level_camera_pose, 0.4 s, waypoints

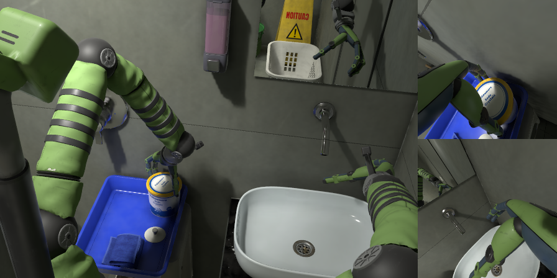R 377 759 904, -38 61 69, 89 3 46, 118, tips 15 -28 141, 23 110 144, 6 110 144. L -97 1060 1183, 2 100 -1, 65 -2 -76, 111, tips 14 17 144, 24 -109 144, 6 -110 144. Camera 1877, 3 59 80, 100 -4 0
R594690476462561569589503546118t500500500i500500500m500500500 L476765546502600499565498424111t500500500i500500500m500500500

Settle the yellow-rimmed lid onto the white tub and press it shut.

R594690476462561570589503546118 L475761546502600499565498424114t499502499i500499500m500500501
